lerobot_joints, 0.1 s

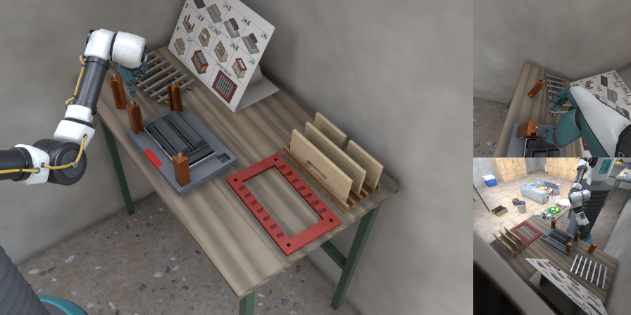R joints 39 22 79 37 -86 -25, 599 -344 185, -1 1 -100, 91 41 0, 42, tips 15 18 124, 24 76 126, 6 76 125, -10 40 66, -21 39 59. Torso joints 405. Base. Camera -371 -807 1071, 65 11 -76, 17 -99 0
{"j1.pos": 39.5, "j2.pos": 22.3, "j3.pos": 79.0, "j4.pos": 36.9, "j5.pos": -85.8, "j6.pos": -24.8, "grip.pos": 44, "thumb_x.pos": 14.8, "thumb_y.pos": 18.3, "thumb_z.pos": 124.2, "index_x.pos": 24.2, "index_y.pos": 75.8, "index_z.pos": 125.5, "middle_x.pos": 6.4, "middle_y.pos": 75.5, "middle_z.pos": 125.5, "ring_x.pos": -9.6, "ring_y.pos": 40.4, "ring_z.pos": 66.1, "little_x.pos": -21.4, "little_y.pos": 39.4, "little_z.pos": 59.3, "t1.pos": 405.2, "forward.pos": 0.0, "left.pos": 0.0, "turn_left.pos": 0.0}

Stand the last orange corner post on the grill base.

{"j1.pos": 44.8, "j2.pos": 13.8, "j3.pos": 70.5, "j4.pos": 25.3, "j5.pos": -81.0, "j6.pos": -21.9, "grip.pos": 44, "thumb_x.pos": 14.9, "thumb_y.pos": 18.1, "thumb_z.pos": 124.2, "index_x.pos": 24.1, "index_y.pos": 75.9, "index_z.pos": 125.5, "middle_x.pos": 6.4, "middle_y.pos": 75.6, "middle_z.pos": 125.5, "ring_x.pos": -9.6, "ring_y.pos": 40.5, "ring_z.pos": 65.6, "little_x.pos": -21.2, "little_y.pos": 39.5, "little_z.pos": 59.3, "t1.pos": 405.2, "forward.pos": 0.1, "left.pos": -0.2, "turn_left.pos": 0.0}
